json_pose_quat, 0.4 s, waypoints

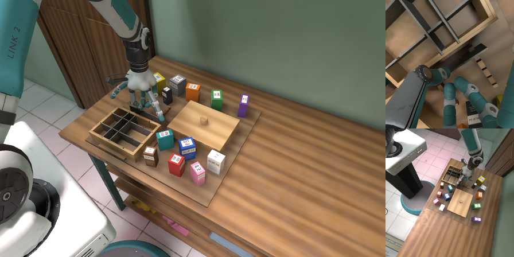R 504 282 79, -12 -2 -99, 97 20 -12, 11, tips 0 -12 147, 112 -36 129, 8 12 147, -9 12 146, -112 -36 129. Base. Camera 149 -304 685, 48 46 -75, 68 -73 -1
{"arm": {"position": [0.504, 0.282, 0.079], "rotation": [0.038, -0.629, -0.775, 0.047], "gripper": 0.011, "thumb": [0.000, -0.012, 0.147], "index": [0.112, -0.036, 0.129], "middle": [0.008, 0.012, 0.147], "ring": [-0.009, 0.012, 0.146], "little": [-0.112, -0.036, 0.129]}, "base": [0.000, 0.000, 0.000]}

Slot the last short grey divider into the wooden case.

{"arm": {"position": [0.504, 0.281, 0.047], "rotation": [0.036, -0.626, -0.778, 0.045], "index": [0.112, -0.036, 0.130], "middle": [0.008, 0.012, 0.146], "little": [-0.112, -0.036, 0.130]}}
